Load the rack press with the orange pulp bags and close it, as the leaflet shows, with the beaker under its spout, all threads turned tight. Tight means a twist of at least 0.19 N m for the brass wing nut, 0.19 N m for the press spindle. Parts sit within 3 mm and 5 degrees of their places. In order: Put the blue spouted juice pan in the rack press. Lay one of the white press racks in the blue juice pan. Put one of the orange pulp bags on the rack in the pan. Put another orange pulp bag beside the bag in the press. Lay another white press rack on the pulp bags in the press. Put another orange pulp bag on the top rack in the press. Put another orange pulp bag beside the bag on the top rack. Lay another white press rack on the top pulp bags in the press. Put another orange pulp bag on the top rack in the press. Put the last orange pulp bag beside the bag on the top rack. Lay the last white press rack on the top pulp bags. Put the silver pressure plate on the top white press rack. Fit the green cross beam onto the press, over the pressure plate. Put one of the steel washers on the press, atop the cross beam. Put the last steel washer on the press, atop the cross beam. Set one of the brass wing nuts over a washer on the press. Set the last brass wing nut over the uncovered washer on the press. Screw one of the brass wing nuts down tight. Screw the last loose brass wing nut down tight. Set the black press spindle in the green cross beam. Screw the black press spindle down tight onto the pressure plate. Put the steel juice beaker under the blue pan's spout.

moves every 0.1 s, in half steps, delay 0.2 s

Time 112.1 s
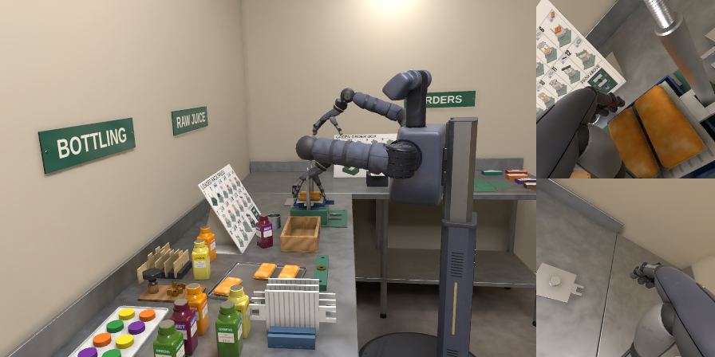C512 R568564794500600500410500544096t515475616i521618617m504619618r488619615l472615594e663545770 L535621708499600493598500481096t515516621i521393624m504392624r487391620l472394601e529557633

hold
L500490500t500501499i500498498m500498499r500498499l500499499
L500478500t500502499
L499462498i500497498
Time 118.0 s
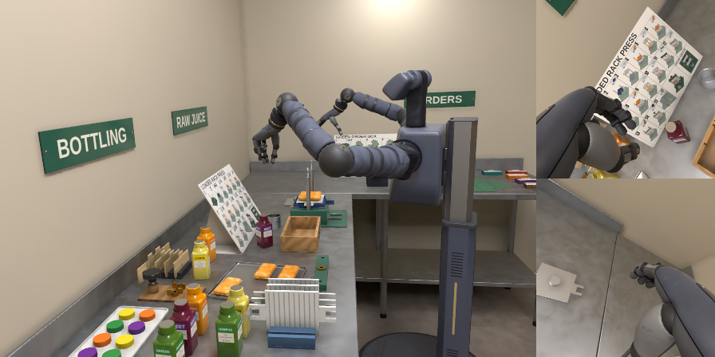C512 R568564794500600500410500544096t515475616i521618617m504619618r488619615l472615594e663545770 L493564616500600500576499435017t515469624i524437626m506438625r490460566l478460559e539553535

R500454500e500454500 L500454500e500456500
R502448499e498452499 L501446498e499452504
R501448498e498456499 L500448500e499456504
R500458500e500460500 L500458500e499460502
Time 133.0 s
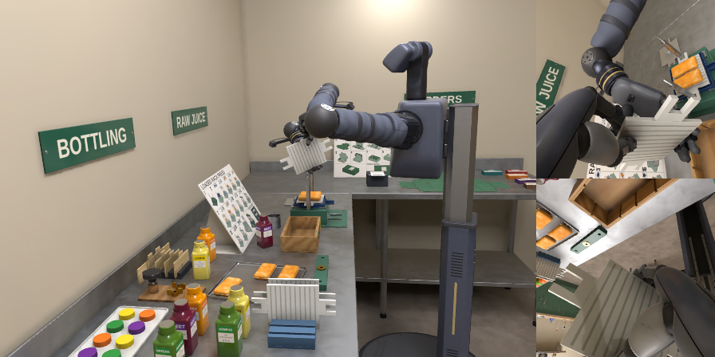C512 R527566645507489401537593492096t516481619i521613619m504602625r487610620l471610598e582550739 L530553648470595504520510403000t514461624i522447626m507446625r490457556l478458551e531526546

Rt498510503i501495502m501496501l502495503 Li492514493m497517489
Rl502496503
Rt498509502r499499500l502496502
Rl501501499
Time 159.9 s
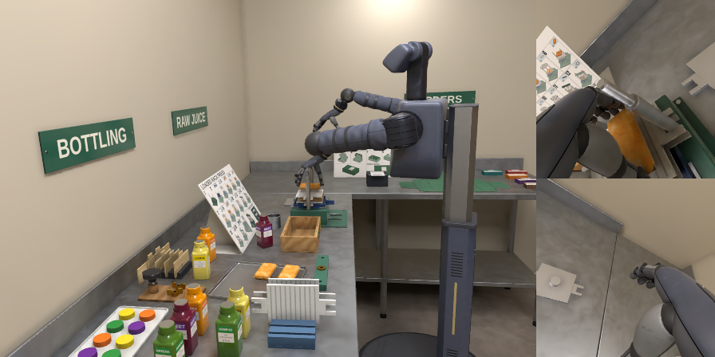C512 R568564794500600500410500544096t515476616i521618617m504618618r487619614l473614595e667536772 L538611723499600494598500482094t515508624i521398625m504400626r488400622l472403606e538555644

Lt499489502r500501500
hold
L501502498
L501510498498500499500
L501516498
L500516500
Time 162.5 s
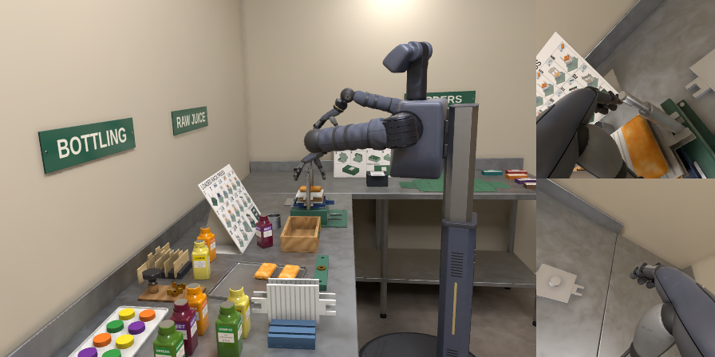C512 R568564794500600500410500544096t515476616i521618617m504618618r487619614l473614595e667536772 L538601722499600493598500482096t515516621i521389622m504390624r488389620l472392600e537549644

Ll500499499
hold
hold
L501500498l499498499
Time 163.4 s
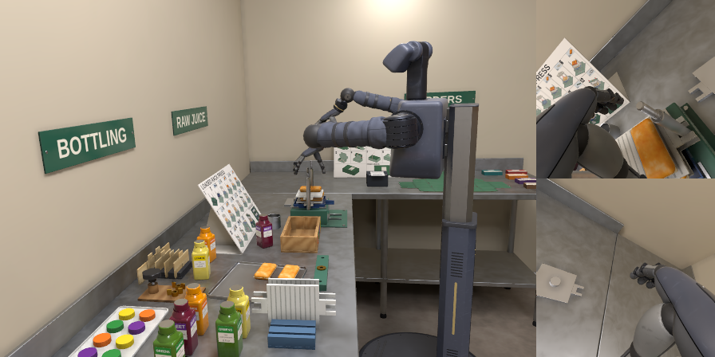C512 R568564794500600500410500544096t515476616i521618617m504618618r487619614l473614595e667535772 L538598722499600493598500482096t524512623i521387621m504388624r488389619l473394601e537548644

Lt487426458m500478486r497484488l490486486
Lt470447474i501495494m500487489r498490491
Lt478477494i499501501m500494494l497496495
R487502494 Lt492503506i494522518m499518512r500506505l499500500
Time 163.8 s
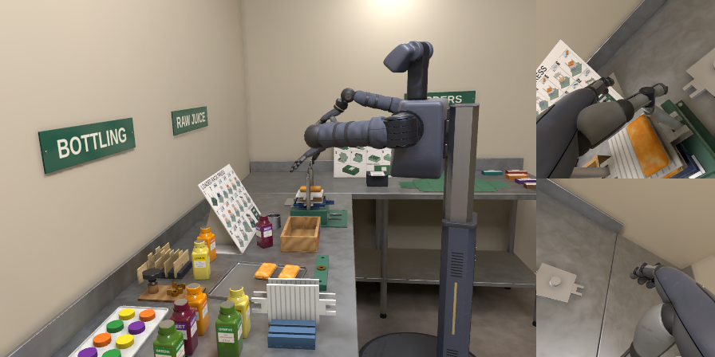C512 R570564794500600500410500544096t515476616i521618617m504618618r487619614l473614595e667535772 L540597723497600492598501480040t576411579i526359600m504352607r483361604l462380588e537548644

R497500497 L499500498t493521512i491555530m499567520r502546520l501517513
R508498502 L506498502t482533511i492581523m501600491r505589503l510561515
Lt470543502i496569510m503583461r507589464l516580485
Lt471537494m503543452r506556447l514562463
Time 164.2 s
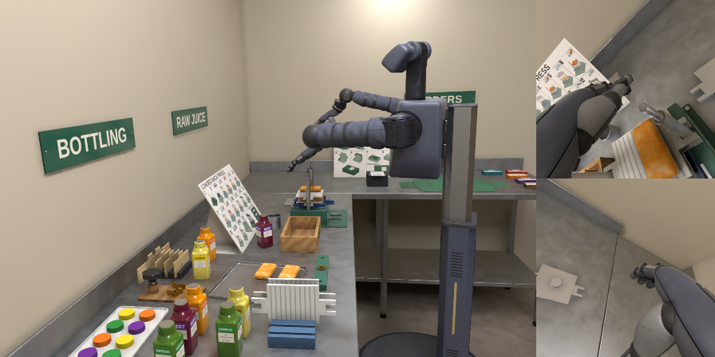C512 R567564793500600500410500544096t515476616i521618617m504618618r487619614l473614595e667535772 L537598722499600493598500482004t556411586i519392623m503391624r484385617l461387594e537548644

L500502500500500500500t480525493l510526460
Lt489512495i500504499
Lt497503499i500502499m500501497r500500496l501500493
L506494494496512501500t497503499i501504499
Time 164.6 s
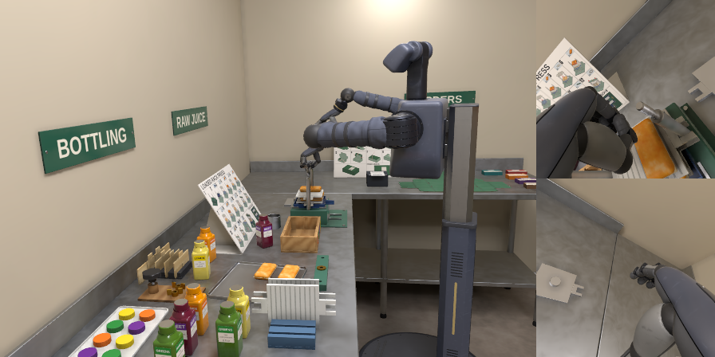C512 R568564794500600500410500544096t515476616i521618617m504618618r487619614l473614595e667535772 L538598722499600493598500482000t526450583i516447626m506456577r490460570l477461567e537548644

L516484482487532502500
L521478473482548503500i500502500
R499500498 L526478470482552505500i500502500
L530482471482552505500
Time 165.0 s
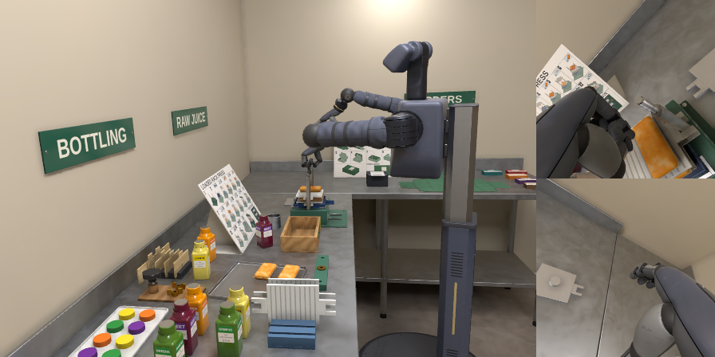C512 R568564794500600500410500544096t515476616i521618617m504618618r487619614l473614595e667535772 L540596720496599487594499467000t521455580i517451625m506457575r490460566l478461560e535545641

L535486475481552507500
L538488478481552509500
L541494481482552511500e494476492
L543500484484552512500e497474495
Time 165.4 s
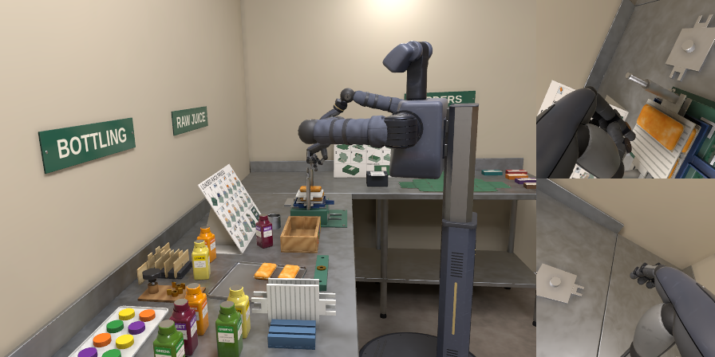C512 R568564794500600500410500544096t515476616i521618617m504618618r487619614l473614595e667535772 L546592714484596477575496434000t521455580i517452624m506457574r490460566l478461560e532541637

L544508486486552512500e500498500
L541514488487552515500e496522499
Re500498500 L538518491489552515500e497536497
L534526492490552518500e498556493
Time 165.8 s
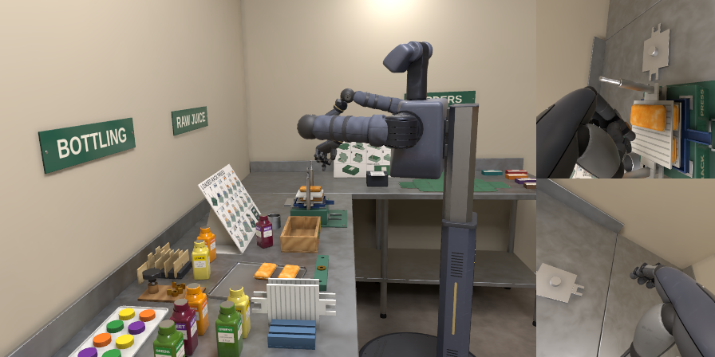C512 R568564794500600500410500544096t515476616i521618617m504618618r487619614l473614595e667535772 L555592710466591476544493410000t521455580i517452624m506457574r490460566l478461560e531540637

L529530494492552519500e499568489
L525536493495552517500e498570480
L521538494497552518500e494560473
L516540496500552521500e490534472
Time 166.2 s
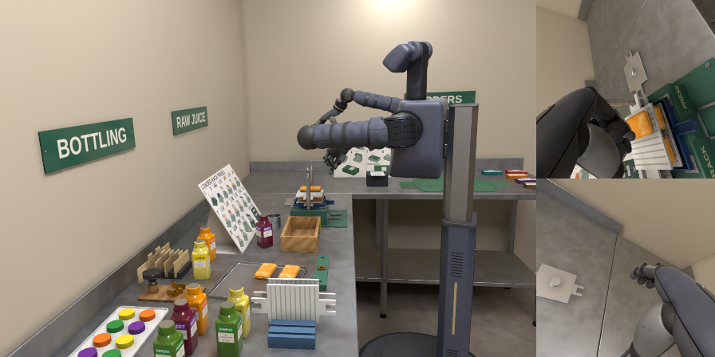C512 R568564794500600500410500544096t515476616i521618617m504618618r487619614l473614595e667535772 L561598709446583487508490401000t521455580i517452624m506457574r490460566l478461560e531553634

L511544499502552521500
L506544502502552520500
L503542503503552518500
L498542506507552519500
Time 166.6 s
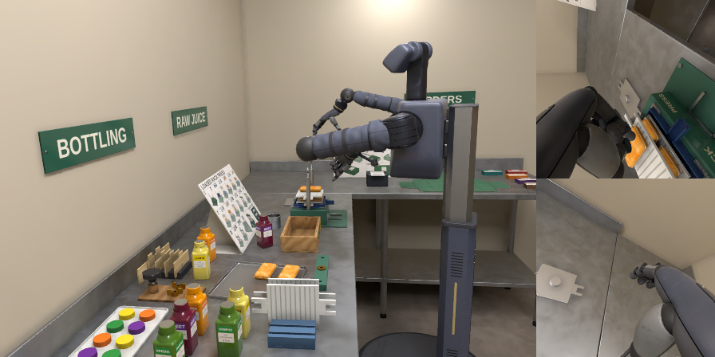C512 R568564794500600500410500544096t515476616i521618617m504618618r487619614l473614595e667535772 L564606710434574511471488405000t521456580i517452624m506457574r490460566l478461560e528558628

L498542508509552517500
L497544510510552516500
L496544513510552516500e487500467
L495534509509542511500e492498477
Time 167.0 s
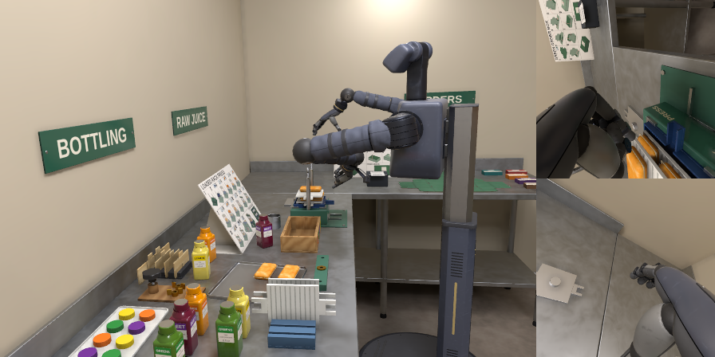C512 R568564794500600500410500544096t515476616i521618617m504618618r487619614l473614595e667535772 L564615713434563541439486422000t521456580i517452624m506457574r490460566l478461560e525559620

L497516503505520506500
L500504500502506501500
hold
hold
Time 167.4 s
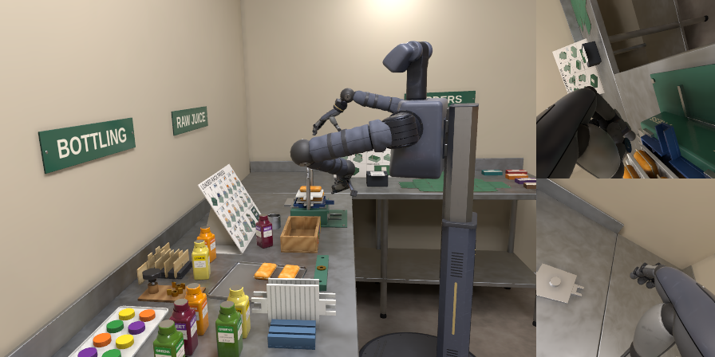C512 R568564794500600500410500544096t515476616i521618617m504618618r487619614l473614595e667534772 L563621715441556558423484438000t521456580i517452624m506457574r490460566l478461560e523559617

L486504506
L472508510
L467508511
L472506508
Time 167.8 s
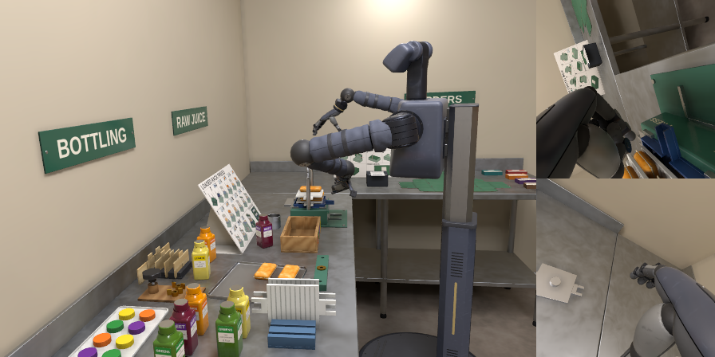C512 R568564794500600500410500544096t515476616i521618617m504618618r487619614l473614595e667534772 L562621716442556559423485438000t521456580i517452624m506457574r490460566l478461560e523559616

L480504504
L485502502
L487500500
L489498501
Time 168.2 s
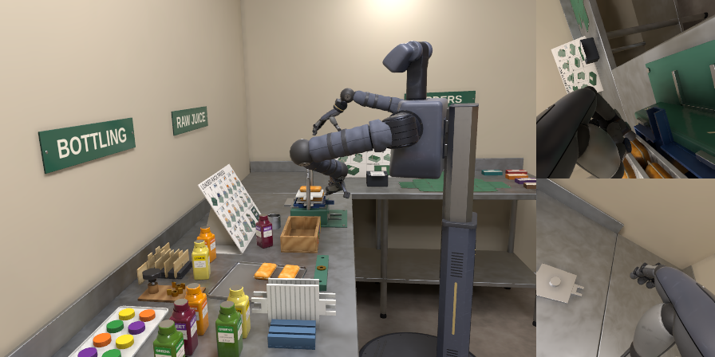C512 R568564794500600500410500544096t515476616i521618617m504618618r487619614l473614595e667534772 L556623717442557559423485438000t521456580i517452624m506457574r490460566l478461560e523558615

L489500501i500502500
L489500501
L492500500
Li500499500
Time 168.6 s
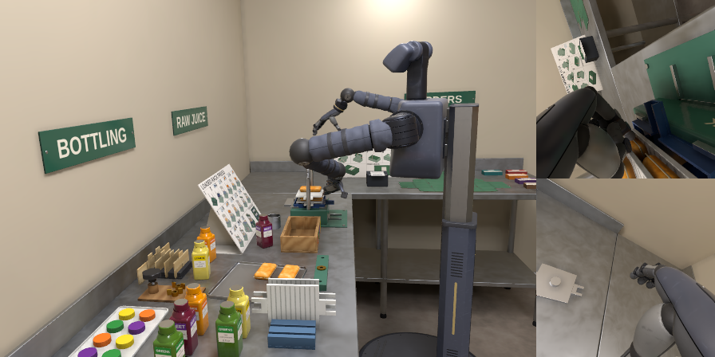C512 R568564794500600500410500544096t515476616i521618617m504618618r487619614l473614595e667534772 L554623717442557559423485438000t521456580i517452625m506457574r490460566l478461560e522558614

Li500499500
Li500498501
hold
L498500499
L496500499i499498501
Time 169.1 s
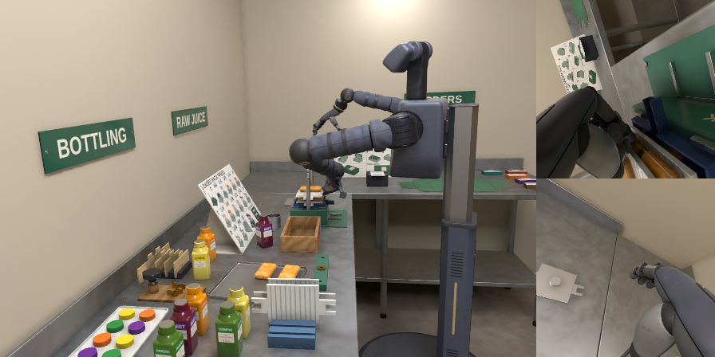C512 R568564794500600500410500544096t515476616i521618617m504618618r487619614l473614595e667534772 L553623717442557559423485438000t521456580i518453624m506457574r490460566l478461560e522558614

hold
L501500498
L511500497
L522500490i500501500
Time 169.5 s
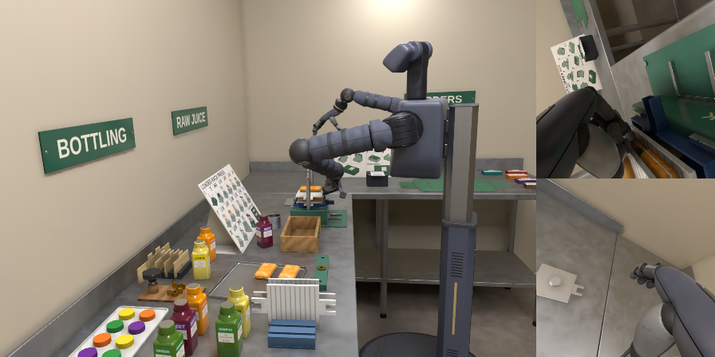C512 R568564794500600500410500544096t515476616i521618617m504618618r487619614l473614595e667534772 L553623717442557559423485438000t521456580i517451625m506457574r490460566l478461560e522558614

L519500472
L505500456
L495500446
L492500445
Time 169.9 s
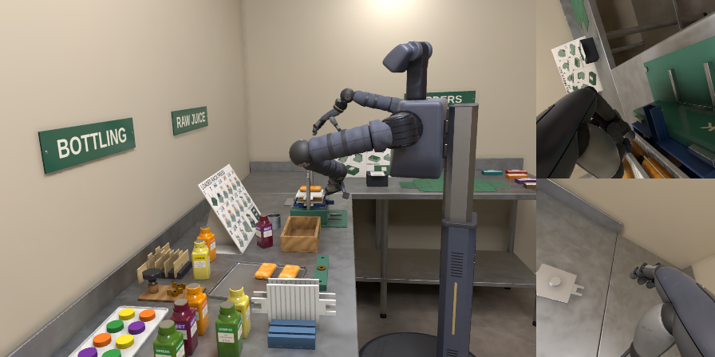C512 R568564794500600500410500544096t515476616i521618617m504618618r487619614l473614595e667534772 L556623713442557559423485438000t521456580i517452625m506457574r490460566l478461560e521559610

L486500456
L483500472
L485500489e496490486
L486500498e499492498
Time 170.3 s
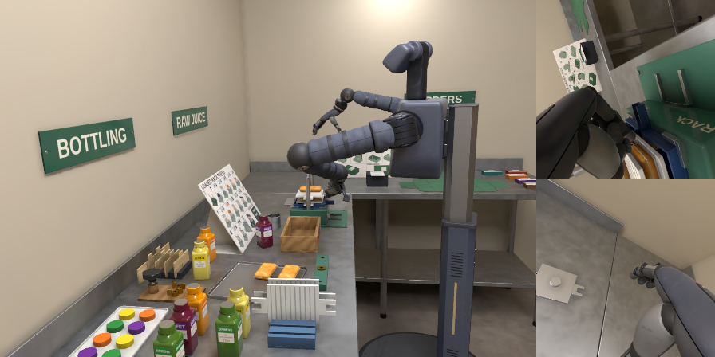C512 R568564793500600500410500544096t515476616i521618617m504618618r487619614l473614595e667534772 L554623704442556559423485438000t521456580i517453624m506457574r490460566l478461560e520559602

L487500502e498492499
L489500501e498492499
L494500500
hold
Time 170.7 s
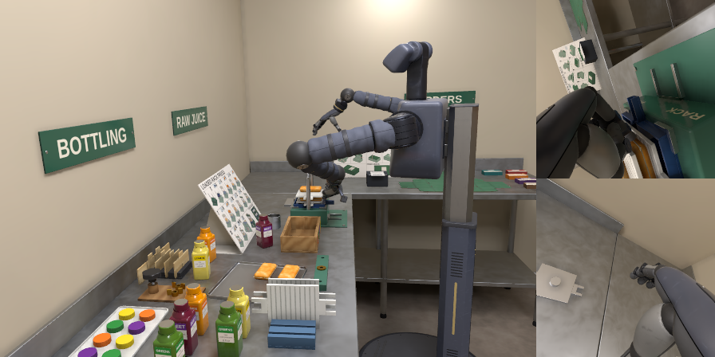C512 R568564794500600500410500544096t515476616i521618617m504618618r487619614l473614595e667535772 L551623703442556559423485438000t521456580i517452624m506457574r490460566l478461560e519557600

hold
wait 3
L499500502
hold
hold
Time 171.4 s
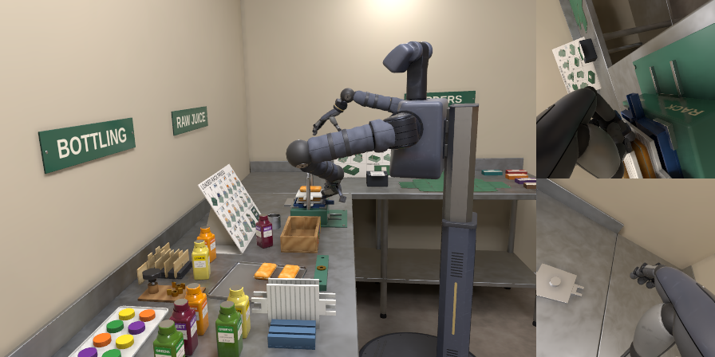C512 R568564794500600500410500544096t515476616i521618617m504618618r487619614l473614595e667535772 L550623703442556559423485438000t521456580i517452624m506457574r490460566l478461560e519557600

hold
Lt501500500
L502500499
L516500496i500499500
L532498499
L545490510
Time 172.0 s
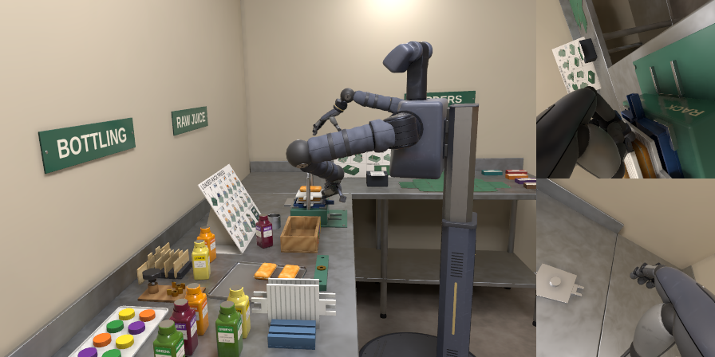C512 R568564794500600500410500544096t515476616i521618617m504618618r487619614l473614595e667535772 L551623702442557559423485438000t521456580i517453624m506457574r490460566l478461560e519558600

L550482521i500498501
L552480528i500498501
L549480530
L530486519
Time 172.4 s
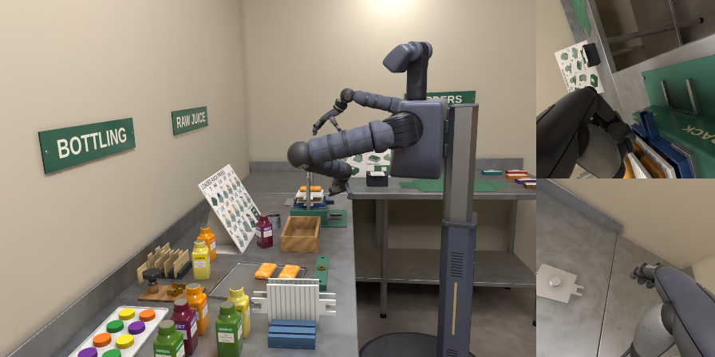C512 R568564794500600500410500544096t515476616i521618617m504618618r487619614l473614595e667535772 L562620706442556559423485438000t522456580i518453624m506457574r490460566l478461560e521559608

L511494505
hold
Lt499500500
hold
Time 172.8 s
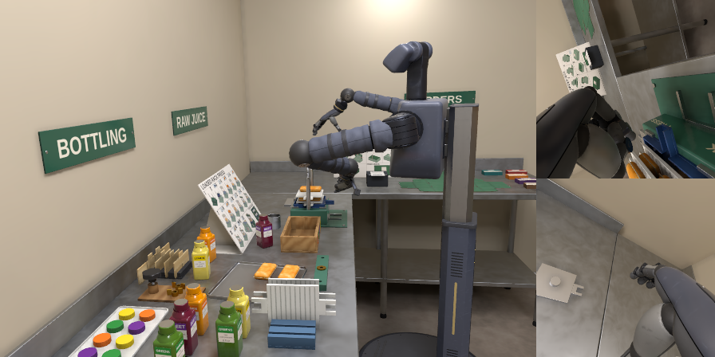C512 R568564794500600500410500544096t515476616i521618617m504618618r487619614l473614595e667535772 L566618709442557559423485438000t522456580i518452625m506457574r490460566l478461560e522559612

Lt498500510i498487503m500499504r500500501
Lt496514533i498459503m498488524r499498515l500501506
Lt496542542i501434492m497454540r497475542l499495528
Lt496571523i504434483m498423531r496439546l495461545
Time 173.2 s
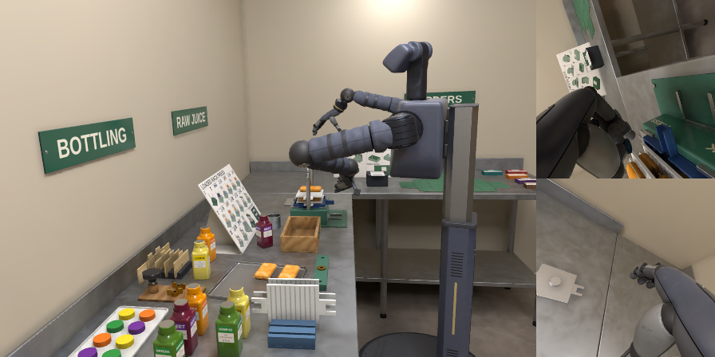C512 R568564794500600500410500544096t515476616i521618617m504618618r487619614l473614595e667535772 L566618709442557559423485438000t520456585i517447626m506456577r490460567l478461560e522559612

Lt497568497i505455480m499425509r497413522l490420524
Lt497543485i503482488r500431498l493420496
Lt498517489i502491493m501482493
Lt500508494r501489494
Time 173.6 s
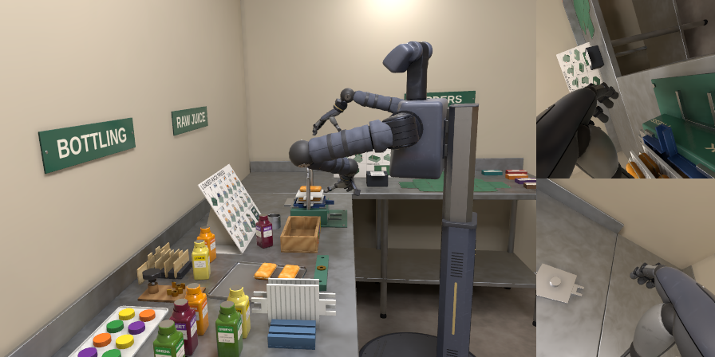C512 R568564794500600500410500544096t515476616i521618617m504618618r487619614l473614595e667535772 L566618709442557559423485438096t515527614i520374611m503375610r486380611l470391599e522559612

Lt501503496l500495494
L499494496500496500500t501498502i500505504m500504504r500504504l502503503
L494466477497476495500t501490508i500513510m500512510r500513510l503509509
L491434455494456492500t500488509i500513510m500512510r500513510e495474503
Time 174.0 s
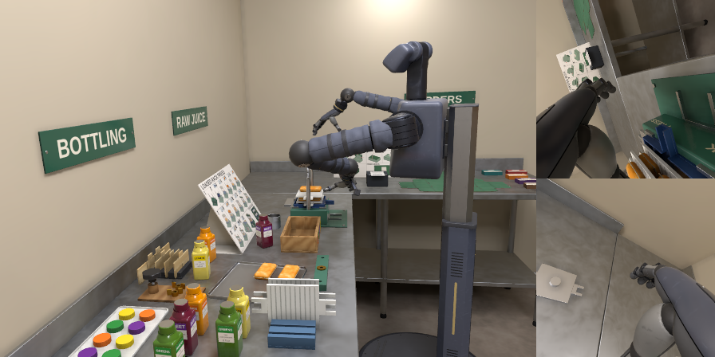C512 R568564794500600500410500544096t515476616i521618617m504618618r487619614l473614595e667535772 L566618709442556558423485438096t515536607i521370607m504370609r487369605l469376584e522559612

L490420445493448489500t500489507i500512509m500513509r500513509l501508508e497466510
L488420444493446489500t500493504i500511508m500513508r500511507l500508507
L483424445495446488500i500506503m500506503r500505503l500509507
L480426444495446488500t500497502i500506503m500506503r500505503l500505503
